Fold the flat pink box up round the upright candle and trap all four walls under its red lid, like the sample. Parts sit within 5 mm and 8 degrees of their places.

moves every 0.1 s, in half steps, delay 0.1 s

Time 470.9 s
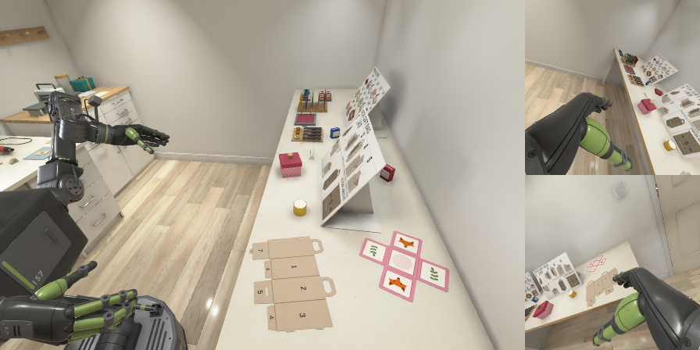C535 R425599312542543580586509451096t515488623i521606624m504606625r487607622l472604602e379625228 L409591429583554490496488401096t515512623i521394624m504394625r487393622l472396602e318564464

hold
R500496500 L500496500
R500486500e500488500 L500486500e500488500
R502474500e500474500 L502474500e500474500
R502462500e500462500 L502462502e500462500
R502452500e504456501 L502454502e500458500
R500446502e507452505 L500448500e498456498
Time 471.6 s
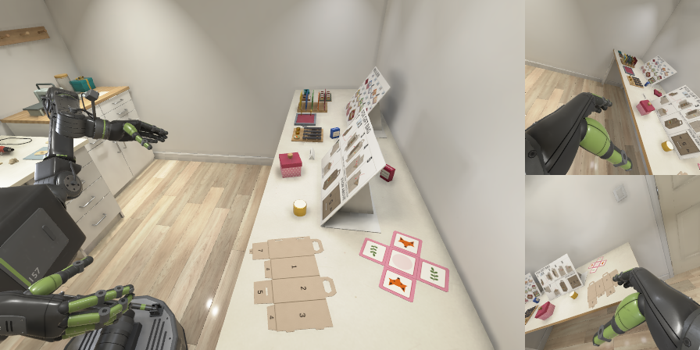C535 R425594312542543580586509450096t515488623i521606624m504606625r487607622l472604602e379620228 L409586429583554490496488401096t515512623i521394624m504394625r487393622l472396602e318560464

R500454502e504456501 L500454500e500458498
R500460500e500460500 L500458500e500458500
R502456500e500458500 L502456500e500456500
R502454500e500456500 L502454500e500456500
R500460500e498458498 L500460500e500458500
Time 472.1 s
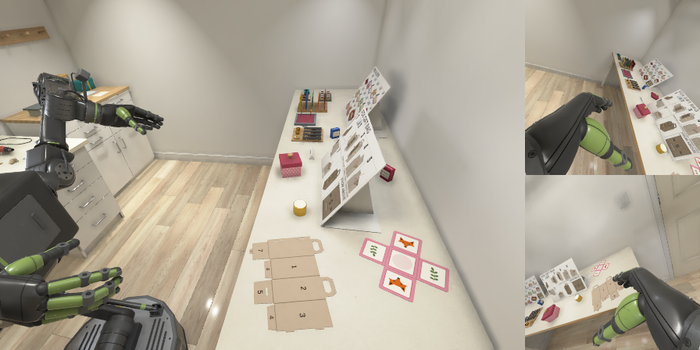C535 R425581312542543580586509451096t515488623i521606624m504606625r487607622l472604602e380608228 L409573429583554490496488401096t515512623i521394624m504394625r487393622l472396602e318548464

R500460500e498460498 L500460500e500460500
R500460500e500460500 L500460500e500460500
R500458500e500460500 L500458500e500460500
R500458500e500460500 L500458500e500460500
R500458500e500460500 L500458500e500460500
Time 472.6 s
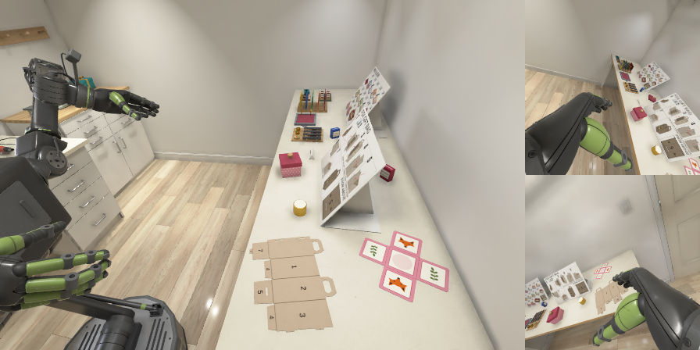C535 R425570312542543580586509451096t515488623i521606624m504606625r487607622l472604602e380597228 L409562429583554490496488401096t515512623i521394624m504394625r487393622l472396602e318537464

R500458500e500460500 L500458500e500458500
R500460500e498460498 L500460500e500458500
R500464500e495462497 L500466500e502460502
R500474500e491468495 L500474500e505466503
R500488500 Le502482502
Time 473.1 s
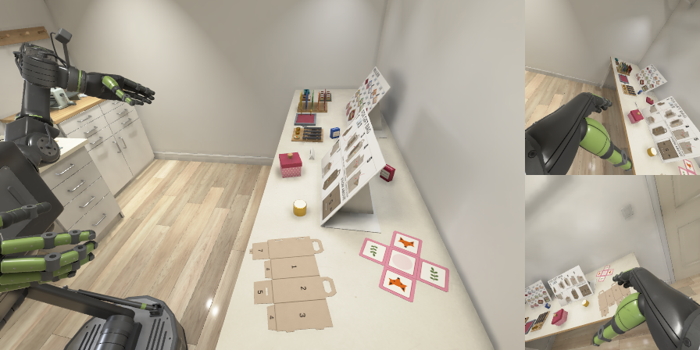C535 R425559312542543580586509451096t515488623i521606624m504606625r487607622l472604602e379586228 L409551429583554490496488401096t515512623i521394624m504394625r487393622l472396602e318526464

hold
L500498500
hold
hold
hold
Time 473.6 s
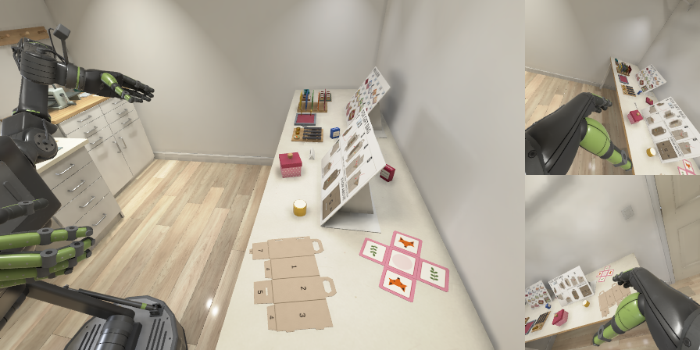C535 R425558312542543580586509451096t515488623i521606624m504606625r487607622l472604602e379584227 L409550429583554490496488401096t515512623i521394624m504394625r487393622l472396602e318524464

B503500501
B509501504
B517501509
B525502513
B532502516
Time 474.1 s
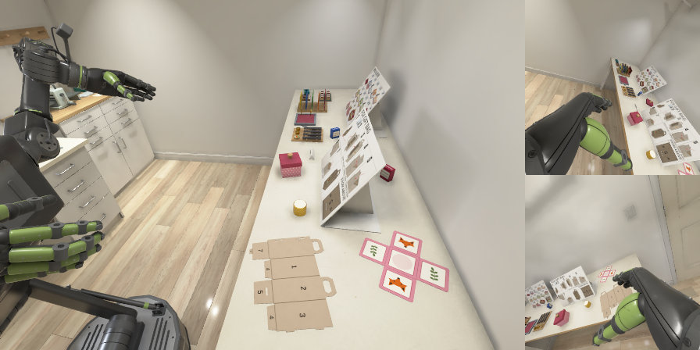C535 R429557314540543581587508452096t515488623i521606624m504606625r487607622l472604602e384584229 L411550431584554491497488401096t515512623i521394624m504394625r487393622l472396602e320523464

B539503519
B545503522
B550504525
B555504527
B559505529
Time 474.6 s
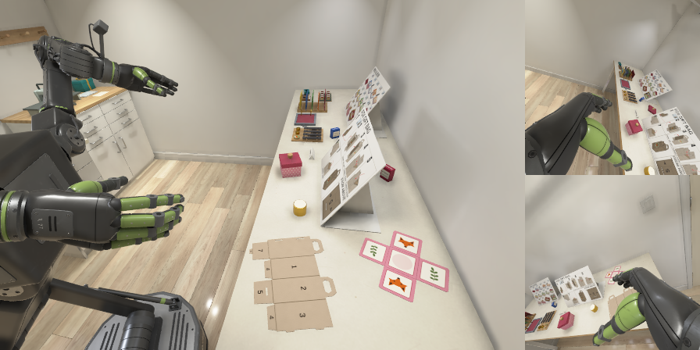C535 R456558327534543584591509459096t515488623i521606624m504606625r487607622l472604602e414584237 L428550442584554498505488401096t515512623i521394624m504394625r487393622l472396602e333523467

B562505531
B563506532
B564506532
B565506532
B565505532
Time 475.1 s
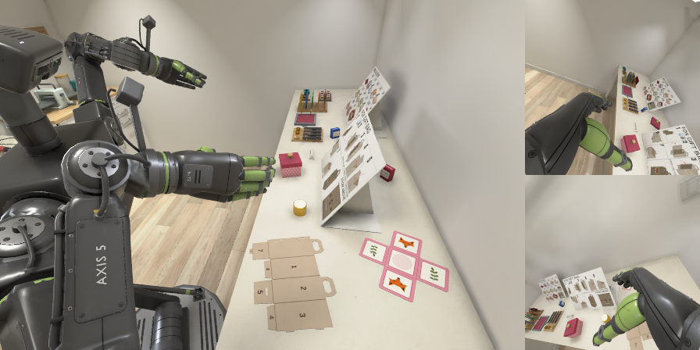C535 R491558349523543587595509470096t515488623i521606624m504606625r487607622l472604602e459584254 L450550460584554508517488402096t515512623i521394624m504394625r487393622l472396602e352523474

B564505532
B560505530
L496498501 B557505529
B553504526
B548504524
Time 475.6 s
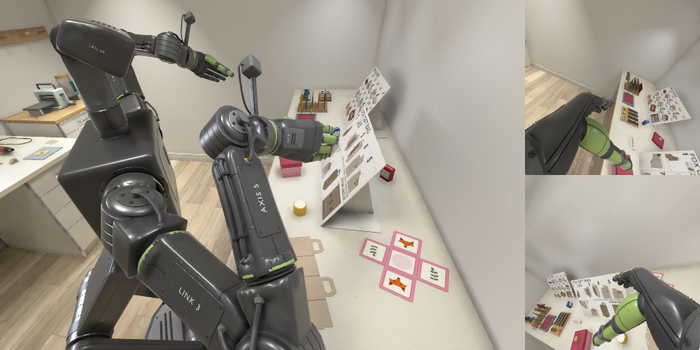C535 R523558373513543589598509481096t515488623i521606624m504606625r487607622l472604602e502584276 L469550479582555517528488405096t515512623i521394624m504394625r487393622l472396602e370524482

B541503521
B535503518
B528502514
B521501510
B514500506
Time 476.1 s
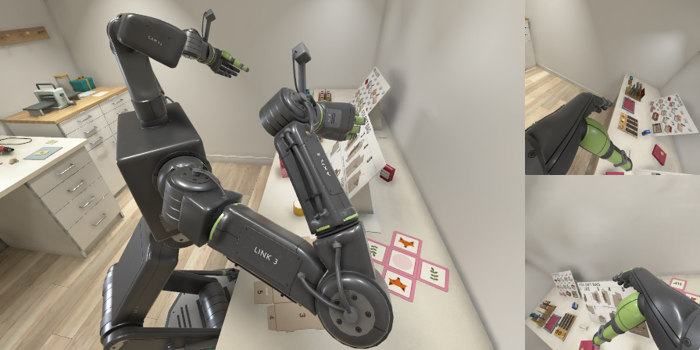C535 R540558390507543590599509488096t515488623i521606624m504606625r487607622l472604602e528584293 L479550492581555523534488407096t515512623i521394624m504394625r487393622l472396602e381524488

hold
hold
hold
hold
hold
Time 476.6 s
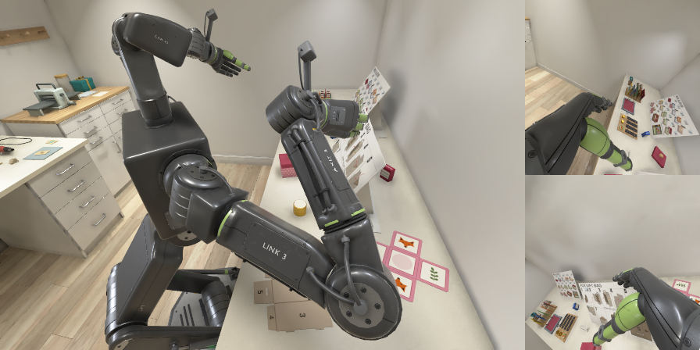C535 R541558391507543590599508489096t515488623i521606624m504606625r487607622l472604602e532584296 L480550493581554523535488407096t515512623i521394624m504394625r487393622l472396602e383524489

hold
hold
Li501500500r500507501l500501500
Li502500500m501500500r500533498l502518507
Lm502500500r502562474l505549500
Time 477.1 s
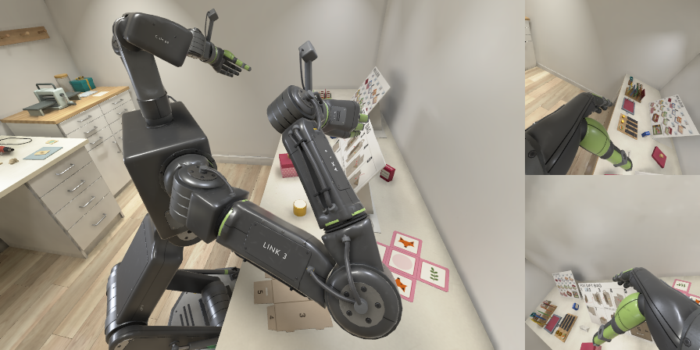C535 R541558392507543590599509489096t515488623i521606624m504606625r487607622l472604602e532584296 L480550493581554523535488407096t515512623i522395624m504394625r487397622l472397603e383524489

Li502500500r502556453l507563475
Lr503533451l505546453
Lr502508471l503518460
Ll500501479
Ll501500496
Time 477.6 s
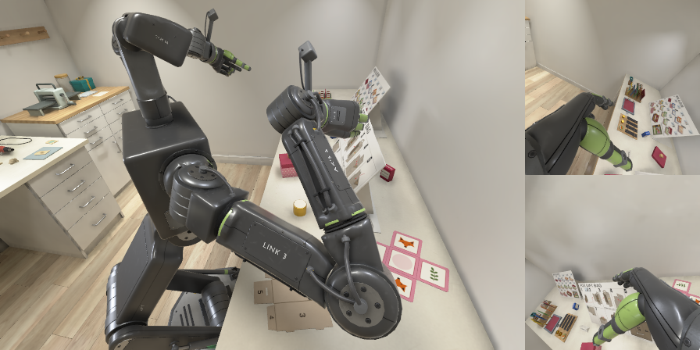C535 R541558392507543590599509489096t515488623i521606624m504606625r487607622l472604602e532584296 L480550493581554523535488407096t515512623i524395624m506394625r490461571l478462564e383524489

Rm500499500 Lr500499496l501499496
Ri498500500m500488501r500494501l500499500
Ri496500500m500457488r500467498l502482507 Lr500500498l500500499
Ri495500500m502442464r502438474l505451500 Lr500500499l500500499
Rm502455454r502444453l507437475
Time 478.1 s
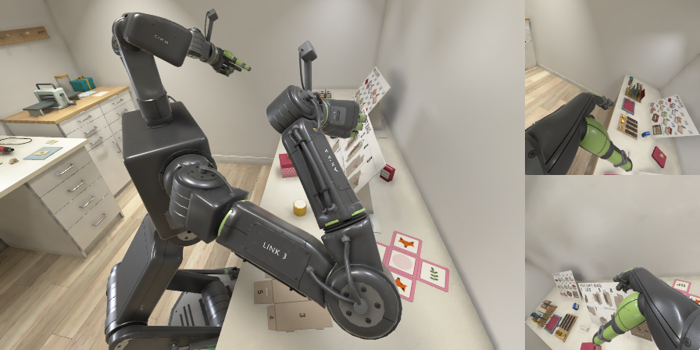C535 R541558392507543590599509489089t515488623i518605624m504577621r487586622l473595607e532584296 L480550493581554523535488407096t515512623i524395624m506394625r490460567l479461560e383524489

Ri498500500m502479464r503467451l505454453 Ll500499500
Rr502492471l503482460
Rm500498493l500499479
Rm500499496l501500496
Rr500501496l501501496
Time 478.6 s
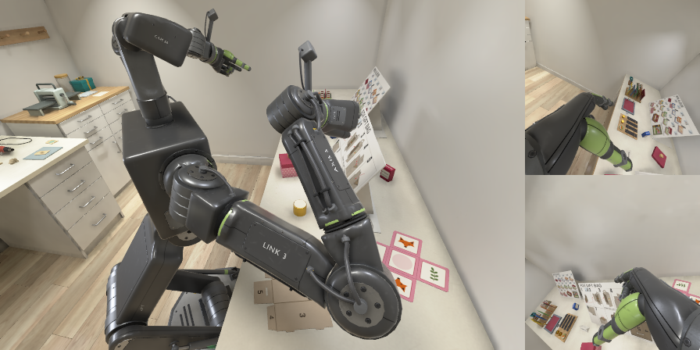C535 R541558392507543590599509489072t515488623i516605624m506544577r490539570l478538562e532584296 L480550493581554523535488407096t515512623i524395624m506394625r490460566l479461560e383524489

L499500504
Rr500500498l500500499 L497504510496502501500
Rr500500499l500500499 L494508519494504501500
L494514527492506501500e483540523
Rl500501500 L492522533488508504500e481550525
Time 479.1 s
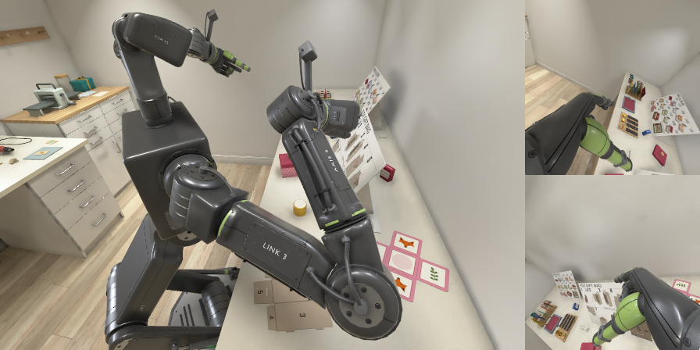C535 R541558392507543590599509489072t515488623i516605624m506543575r490540567l479539560e532584296 L480551496581556520533485407096t515512623i524395624m506394625r490460566l479461560e382527492

L497530535486512504500e482562531
L501538534486516504500e489574536
L506546531486520504500e497584539
L516556526487524506500e504592542
L526562515487530506500e518596540
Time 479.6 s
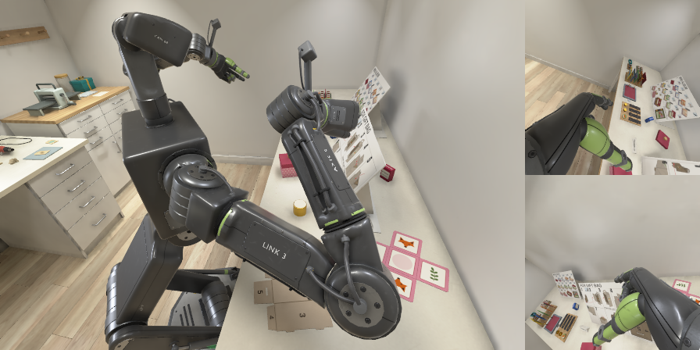C535 R541558392507543590599509489072t515488623i516605624m506543575r490540566l479539560e532584296 L480562503580560500520474405096t515512623i524395624m506394625r490460566l479461560e378546501

L537566503489534506500e527600539
L549570487490540503500e539600537
L557568472492544503500e549596532
L563564459496546503500e562594528
L567556444500548500500e571586521
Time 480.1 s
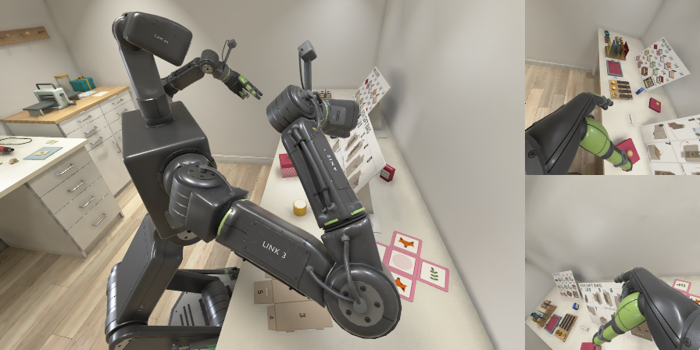C535 R541558392507543590599509489072t515488623i516605624m506543575r490540566l479539560e532584296 L492581499571562466486465407096t515512623i524395624m506394625r490460566l479461560e387572511

L570550432502550500500e579574516
L566544424506550499500e578560510
L560536421508546497500e575550504
L550526423508542497500e571542501
L543520428508538497500e564530497
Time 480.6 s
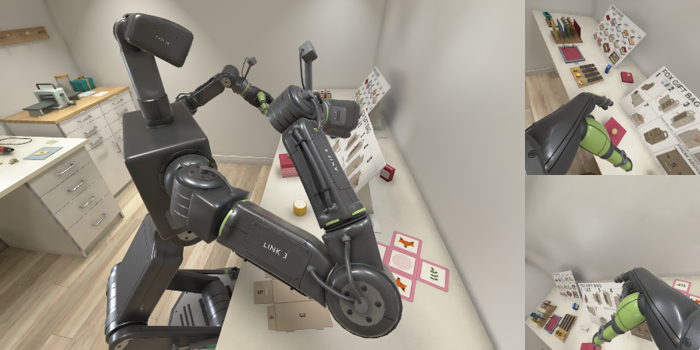C535 R542558392507543590599509488072t515488623i516605624m506543575r490540566l479539560e532584296 L509593479550564441446469422096t515512623i524395624m506394625r490460566l479461560e408591514

L534516437509530495500e554522495
L524510450507524495500e542516494
L513504464506518497500e530512496
L506502481e516506498
L501500494
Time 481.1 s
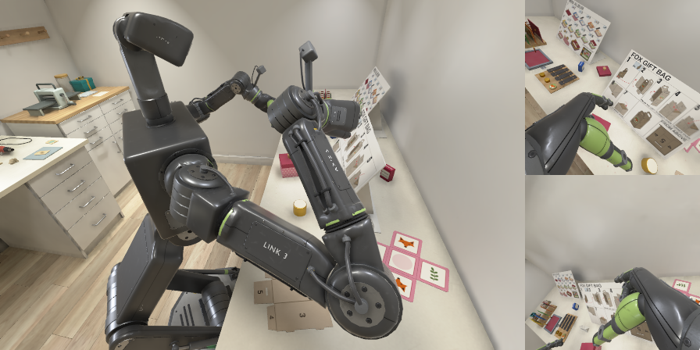C535 R542558392507543590599509489072t515488623i516605624m506543575r490540566l479539560e532584296 L516597465536567435428476435096t515512623i524395624m506394625r490460566l479461560e421597513

hold
hold
L498496498500502500500
hold
R502498498498498498500t500506502i499494502 L499502494502502498500t500494501i500509501m500507500
R521500493491490495500t500512501i499489501 L504522471506512497500t500488501i500515501m500512500
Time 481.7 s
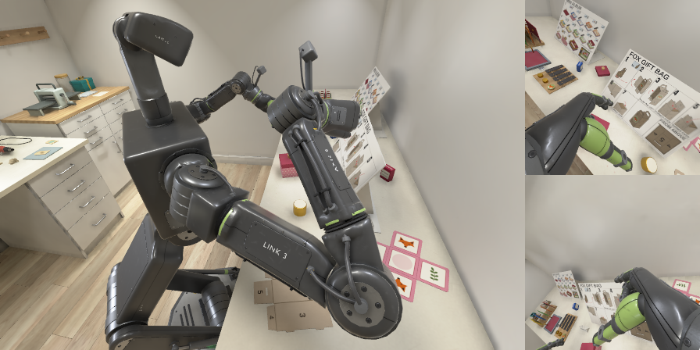C535 R542558392507543590599509489072t515488623i516605624m506543575r490540566l479539560e532584296 L516597465536567435427476436096t515512623i524395624m506394625r490460566l479461560e422597513

R541502488483482492500i500488501 L509540446509522495500t500488501m500512500
R550504485478476489500t500511499i500489497 L513548436513528492500t500494500i500504500m500505500
R555504487478474487500t500509495i500489489 L515552433513530492500t500495500i500502500m500505500
R555504487476474487500t500511489i501486483 L515554431513530494500t500495500i500502500m500502500l500500499
R553506489476476487500t500512484i501489486 L513554432513530494500t500488501i499507500m500505500r500500498l500500498
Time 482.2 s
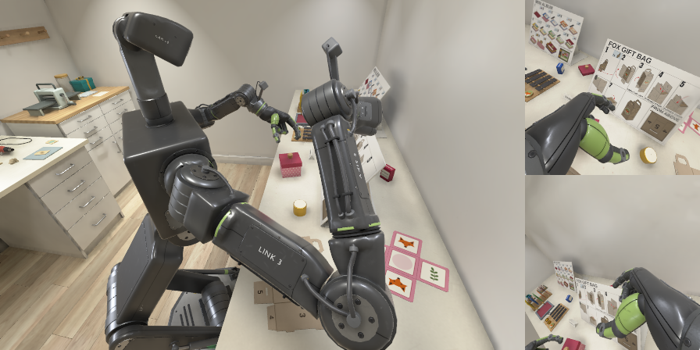C535 R552559389496556583600501505047t515504623i515587622m506543575r490540566l479539560e529585292 L519607452526571434415485450077t515500624i524408626m506406625r490460566l479461560e427604510

R551506489476476487500t501510486i502490492 L513552434513530492500t500494500i500502500m500502500r500500499l500500499
R553508489476474487500t501512492i501490498 L513552434513530492500t500502500i500498500l500500501
R553514489476474487500t501510497i500494499 L513552432513530492500r500500501
R553520489476476487500t500505499i500495500 L513554432513528492500i500498500
R551528491476476487500 L511562436511524494500
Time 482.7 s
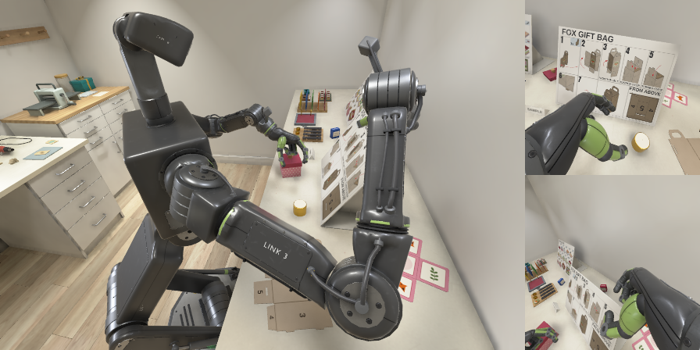C535 R567563385485574566595494529020t517522607i517570608m506543575r490540566l479539560e532584296 L522622433513577438403496475070t515495625i524410626m506410625r490460565l479461560e437614503

R551536491476474487500 L508568440507518495500
R549550491476474487500t501500500 L504568455504510497500e509532475
R549562489476476485500 L500558470
R547576492478476487500t501503500 L498530486
R545586492478478489500t500501500i501498499m500500499l500500499
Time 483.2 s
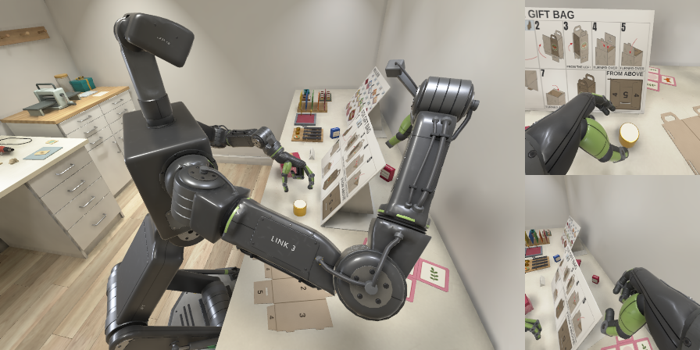C535 R581576381481588544585493552017t517523606i517568608m506543575r490540566l479539560e535586302 L525639419506581442401500489072t515497625i524410626m506410625r490460566l479461560e441622495

R541594492478480489500t500504499i501494498m500500497r500500498l500500498
R539596493480480489500t500502499i501497499m500500499r500500499l500500499 L498498502
R537596493482480488500t500501500i500501500m500500501l500500501
R535596493483480490500r500500501
R537596493483482490500i499503501
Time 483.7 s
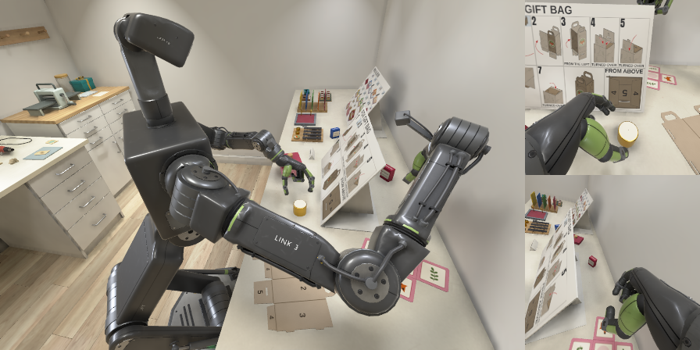C535 R593602378483596523572497569012t517527606i518565607m506543573r490540565l479539559e536592305 L525641419507581441401500489072t515497625i524410626m506410625r490460566l479461560e441623495

R538596495482482488500
R537596493480480489500
R535594493481480491500
R535594493483480490500
R535596493482482488500
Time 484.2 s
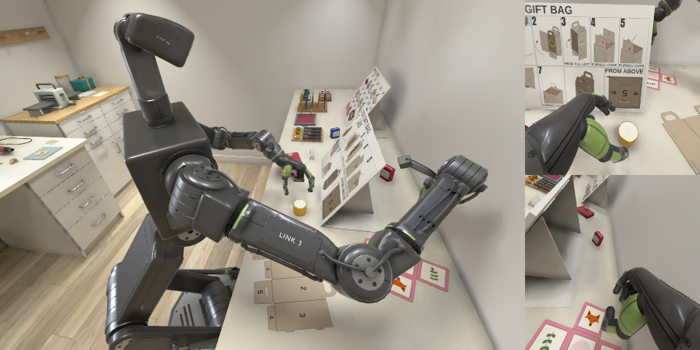C535 R604628376488599504558504581014t517526606i517568608m506543574r490540566l479539560e537598313 L525641419507581441401500489072t515497625i524410626m506410625r490460566l479461560e441623495

R533588493483484490500
R527572494485486492500
R514538498491490495500
R504510499
hold
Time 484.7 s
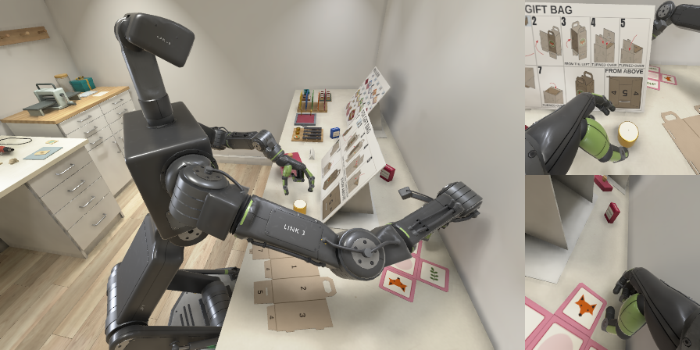C535 R613650374495599489546512588014t517526606i517568608m506543574r490540566l479539560e539601324 L525641419507581441401500489072t515497625i524410626m506410625r490460566l479461560e441623495

hold
hold
R496496501
R496494501
R494494501 L496496503
R496494501
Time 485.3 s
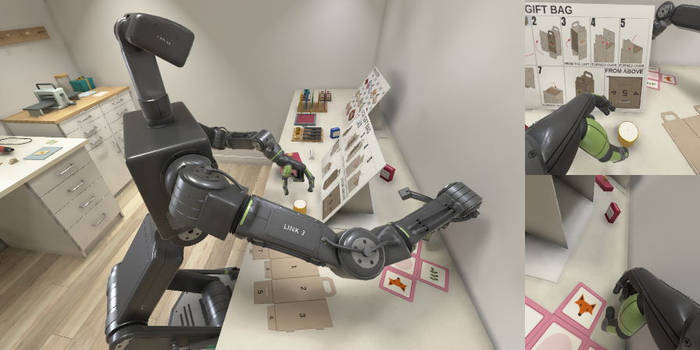C535 R613649373495599489546512588014t517526606i517568608m506543574r490540566l479539560e539601324 L525641419507581441401500489072t515497625i524410626m506410625r490460566l479461560e441623495

hold
hold
L497502496
L498518484
L498534472t500496500i500504500m500505500
L498538472
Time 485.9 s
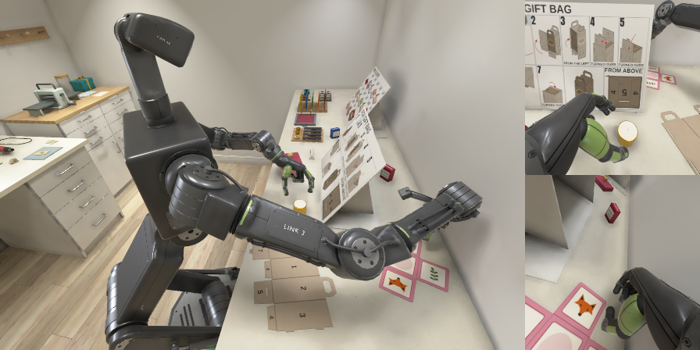C535 R613649373495599489546512588014t517526606i517568608m506543574r490540566l479539560e539601323 L525642418507581441401500489072t515497625i524410626m506410625r490460566l479461560e441624494

L499534476t500496500i500504500m500505500
L499528480t500499500i500501500m500501500
L500522482t500493500i500503500m500503500r500500499l500500499
L499512490t500498500i500501500m500502500r499500500
L497504496t500491500i500505500m500505499r500499498l500500498
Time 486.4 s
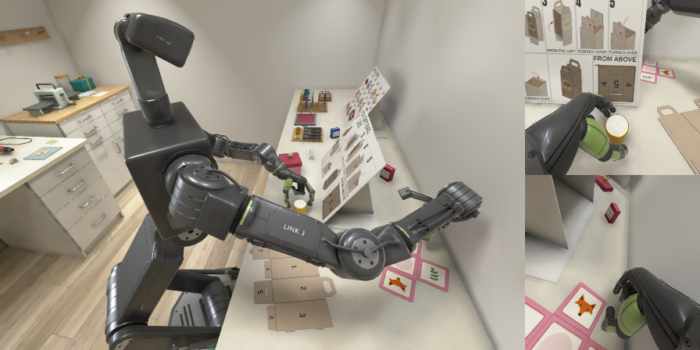C535 R613649373495599489546512588014t517526606i517568608m506543574r490540566l479539560e539601323 L525651411507581441401500489062t515492625i524414626m506415625r490460566l479461560e441630488

Lt500501500i500501500m501499500r500500501l501500500
Lt500496500i500505500m501505500r500500501
Lt500489500i500512500m500511501
Lt500489500m500512500
Lt500500499i500501500m500501500
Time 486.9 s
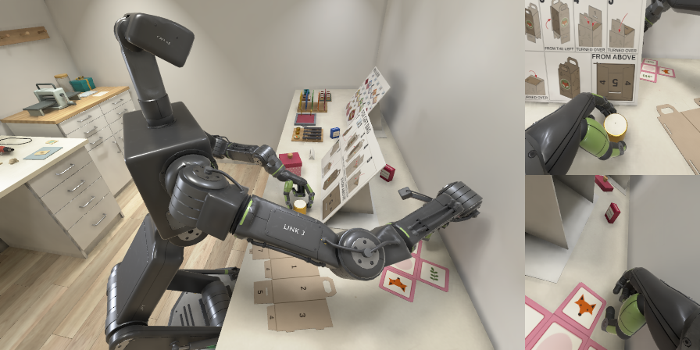C535 R613649373495599489546512588014t517526606i517568608m506543574r490540566l479539560e539601323 L525652411507581441401500489048t515485625i524421626m507422625r490460566l479461559e441630488

Lt500495498i500499499m500500498r500500499l500500499
Lt501487498i499501499m500503498r500500497l500500497
Lt501484498i499506499m500506498
Lt501487498m500507498r500500497
Lt501485497i499510499m500511498r500500497l501500498
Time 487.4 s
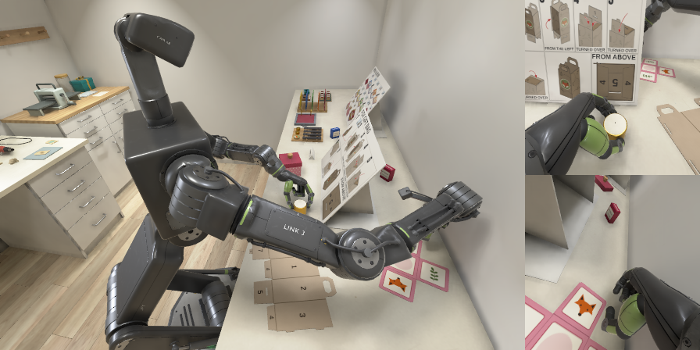C535 R613649373495599489546512588014t517526606i517568608m506543574r490540566l479539560e539601323 L525652411507581441401500489042t515480624i523424625m506423625r490460563l479460557e441630488

Ll501499498
Lr500500497l501499498
R496500501 L498494500t501484497r500500497l500500498
R496516503 L498474500
R498534502500498498500e499506508 L498450500t501483497r500499497l500500498
R498542502 L498438500
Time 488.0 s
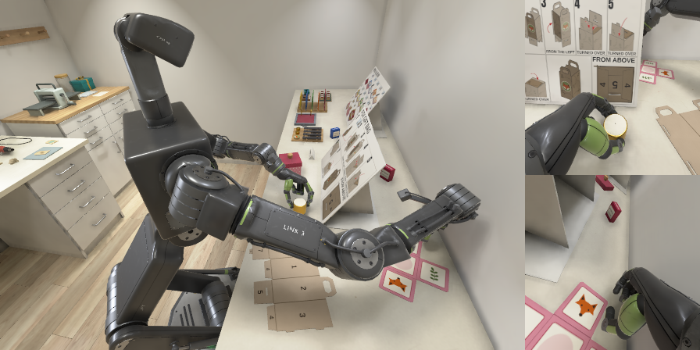C535 R613652374496599489546512588014t517526606i517568608m506543574r490540566l479539560e539602324 L525648411507581441401500489041t515481624i523425625m507425625r490460559l479460553e442630488

R496538499 L498436500
R494526499 L498440500r500499499l500499499
R493514495 L498438500
R490504485 L498438500
R485500476 L496444501r499499499l500499499e529472508
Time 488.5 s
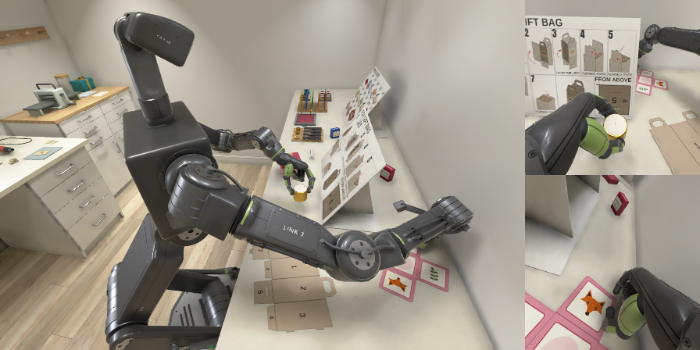C535 R612660373496599489546511588014t517526606i517568608m506543574r490540566l479539560e538605324 L525632411507581442401500489041t515481624i523425625m507425625r490459557l478459552e448624490

R482498470 L498464500
R482498470
R482498470498500498500
R482498472
R480498472
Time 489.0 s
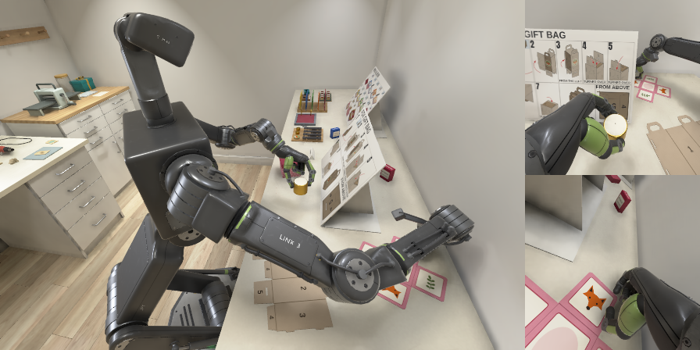C535 R608660365497599489546511588014t517526606i517568608m506543574r490540566l479539560e535606315 L525626411507581442401500489041t515481624i523425625m507425625r490458556l478458551e452621491

R480498472
R480498470500500498500i500499500
R480498472
R480498472
R478498473498500498500
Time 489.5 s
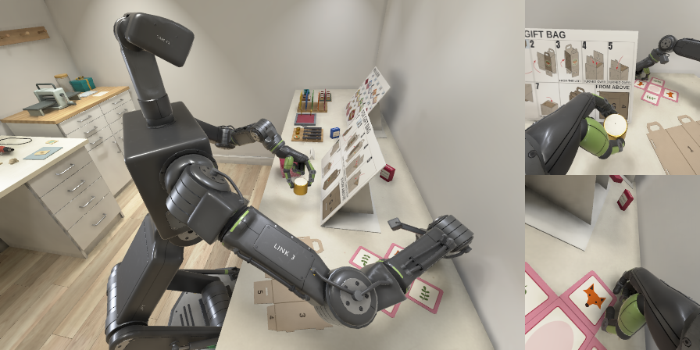C535 R604660357498599489546511588014t517526606i517567608m506543574r490540566l479539560e530607306 L525627411507581442401500489041t515481624i523425625m507425625r490458556l478458551e452621491

R478498475
R478498475
R483498480
R488494487
R496474499
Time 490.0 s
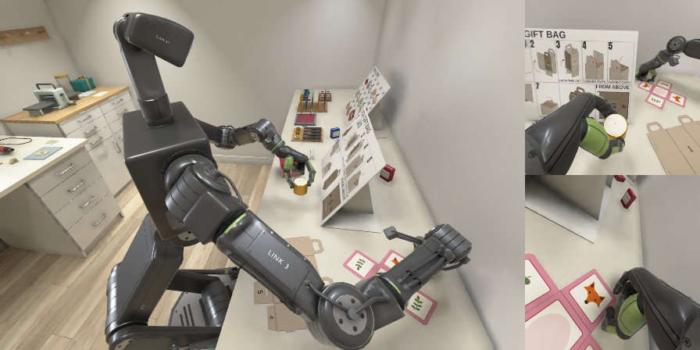C535 R599660351499599488546511588014t517526606i517567607m506543574r490540566l479539560e526606298 L525627411507581442401500489041t515481624i523425625m507425625r490458556l478458551e452621491

R503450506
R507438509
R505446507
R501466504
R498486502
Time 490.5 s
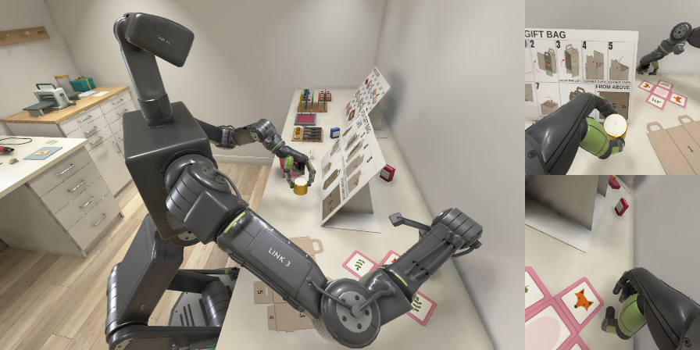C535 R600648352499599488546511588014t517526606i517567608m506543574r490540566l479539560e527602298 L525627411507581442401500489041t515481624i523425625m507425625r490458556l478458551e452621491

hold
hold
hold
B500499494
B501498483
R498498498 B502496469
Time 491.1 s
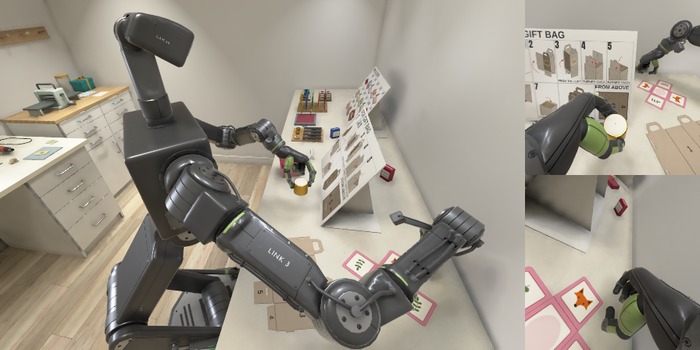C535 R600648350499599488547512587014t517526606i517567608m506543574r490540566l479539560e527602297 L525627410506581441401500490041t515481624i523425625m507425625r490458556l478458551e453621491

B502494458
B502493448
B503492440
B504491431
B504490426
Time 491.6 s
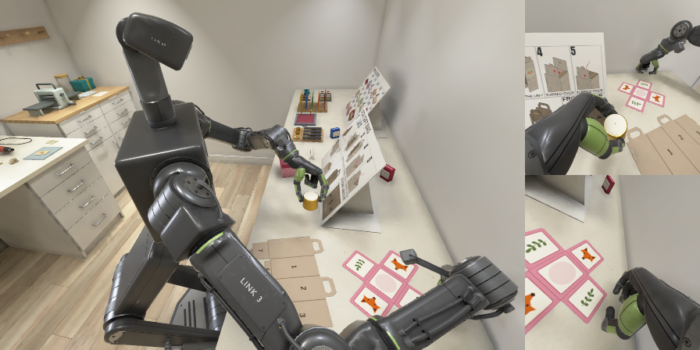C535 R594648317496599488562512577014t517526606i517567608m506543574r490540566l479539560e514602280 L531627389495581441400500508041t515481624i523425625m507425625r490458556l478458551e472621484

B504489423
B503489423
B503490423
B503490426
B504491432
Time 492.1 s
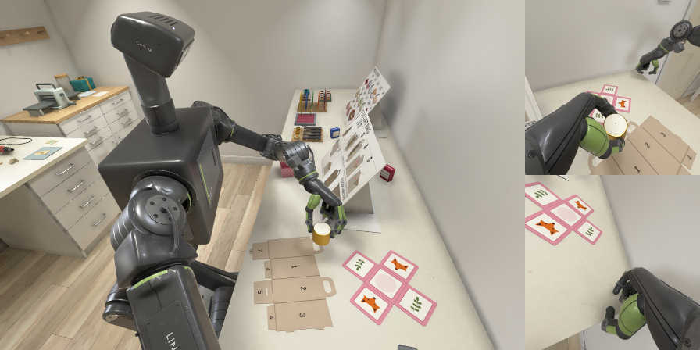C535 R572648270493599490582511556014t517526606i517567608m506543574r490540566l479539560e485602257 L533627357479581445407500536041t515481624i523425625m507425625r490458556l478458551e503621464

B503492439
B503493448
B502494458
B502496470
B501498482
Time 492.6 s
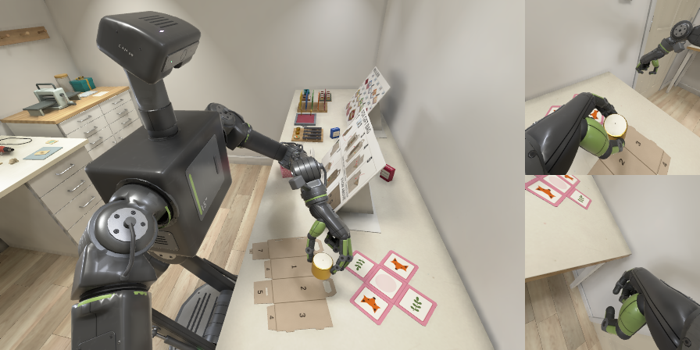C535 R550648242491599491591511539014t517526606i517567608m506543574r490540566l479539560e460602246 L528627334468581451416500554041t515481624i523425625m507425625r490458556l478458551e521621444

hold
hold
hold
hold
hold
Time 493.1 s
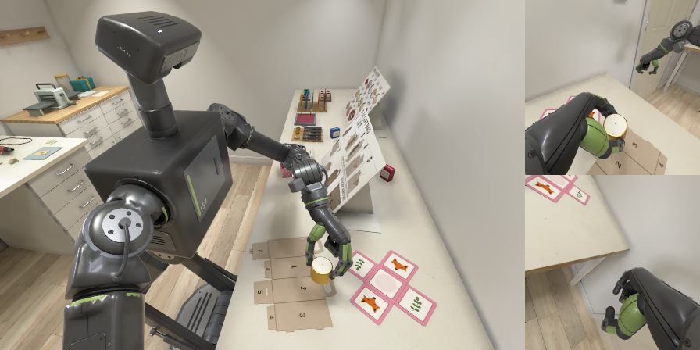C535 R547648240491599491592512537014t517526606i517567608m506543574r490540566l479539560e456602245 L528627333467581451417500556041t515481624i523425625m507425625r490458556l478458551e524621441

R523488537500510498500 L523504507500484500500
R546480574500520498500 L551512515500468500500
R559474593500524498500 L563516520500462500500
R556474589498524498500 L561514518500462500500
R556476587498524498500 L558514514500462500500
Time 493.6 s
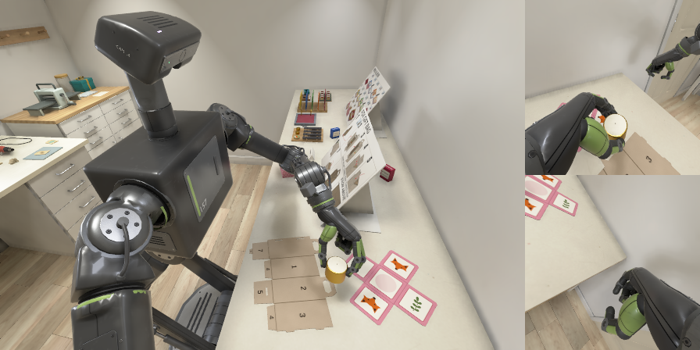C535 R557644254491599492596511524014t517526606i517567608m506543574r490540566l479539560e463603247 L539629335479581445407500536041t515481624i523425625m507425625r490458556l478458551e522623441

R554478586500524498500 L558514514500462500500
R556476585500524498500 L560514514500462500500
R556476587499524496500 L558512514500462498500
R556476587499522496500 L558514514502464498500e501504480
R554478588498522498500 L558514514502464500500e503502477
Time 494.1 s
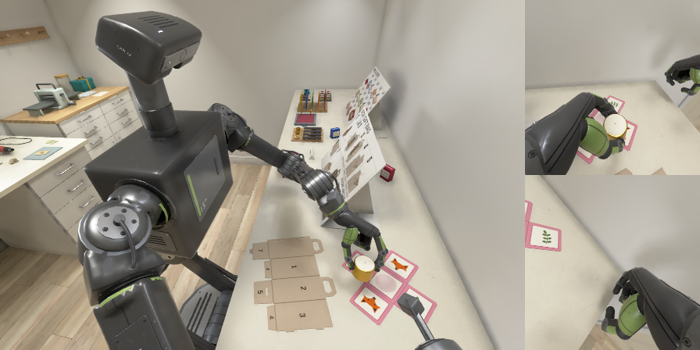C535 R572639276491599494600509502014t517526606i517567608m506543574r490540566l479539560e479606257 L556633338499581441400500502041t515481624i523425625m507425625r490458556l478458551e520626438

R554476588498524498500 L560514514500462500500e502504471
R554476586500524498500 L558516514500462500500e500506470
R554476586500524498500 L552522511500466500500e500506470
R554476584499522496500 L544528510500472500500
R551478582497522496500 L525544507500482500500
